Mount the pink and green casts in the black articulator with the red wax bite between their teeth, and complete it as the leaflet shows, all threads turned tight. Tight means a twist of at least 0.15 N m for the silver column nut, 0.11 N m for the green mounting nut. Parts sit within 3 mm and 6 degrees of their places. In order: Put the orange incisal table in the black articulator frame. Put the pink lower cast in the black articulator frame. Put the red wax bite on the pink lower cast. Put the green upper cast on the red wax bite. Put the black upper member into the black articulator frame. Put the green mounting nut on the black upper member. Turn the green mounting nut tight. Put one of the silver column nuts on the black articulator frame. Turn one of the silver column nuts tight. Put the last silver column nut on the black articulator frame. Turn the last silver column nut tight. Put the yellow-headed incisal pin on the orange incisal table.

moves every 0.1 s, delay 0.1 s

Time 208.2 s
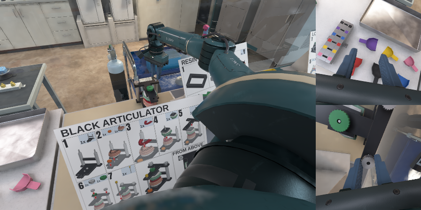C543 R495606415500600500423500564023e539548354 L338572242461571558583500556043e396540145 E451543

R500503500
hold
hold
R501501500
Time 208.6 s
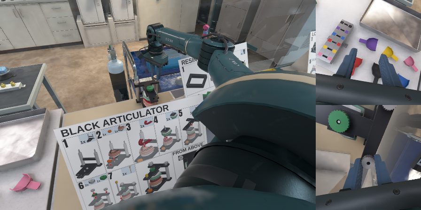C543 R495607415500600500423500564023e539548354 L338572242461571558583500556043e396540145 E451543

R501501500
R501502500
R501502500
R501502500
R501502500
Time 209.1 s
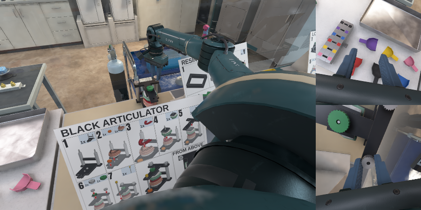C543 R495608415500600500423500564023e539549354 L338572242461571558583500556043e396540145 E451543

R501503500
hold
hold
hold
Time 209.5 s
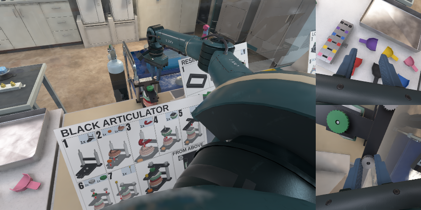C543 R495608415500600500423500564023e539549354 L338572242461571558583500556043e396540145 E451543

R501502500
hold
R501503500
hold
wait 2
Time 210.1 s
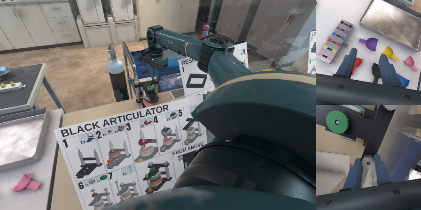C543 R495609415500600500423500564023e539549354 L338572242461571559583500556043e396540145 E451543

R501503500
hold
hold
R500503500
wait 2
R501502501
hold
R501503500
hold
R501503499
hold
R500503499
R499503499
R499502500
hold
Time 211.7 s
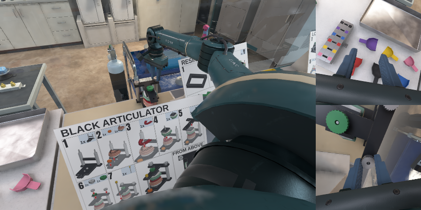C543 R495609415500600500423500564023e539549354 L338572242461571559583500556043e396540145 E451543

R499503501
hold
R500503502
hold
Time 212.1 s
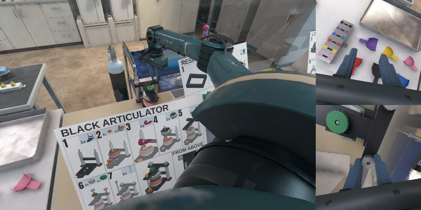C543 R495609415500600500423500564023e538549354 L338572242461571559583500556043e396540145 E451543

R501502502
hold
R502503501
R503503501
R503503501
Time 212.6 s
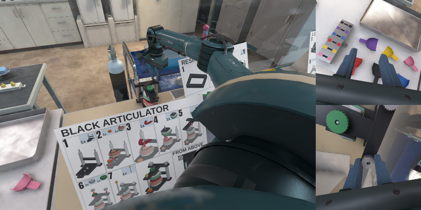C543 R495609415500600500423500564023e539549354 L338572242461571559583500556043e396540145 E451543

R503503500
R503503499
hold
R502503498
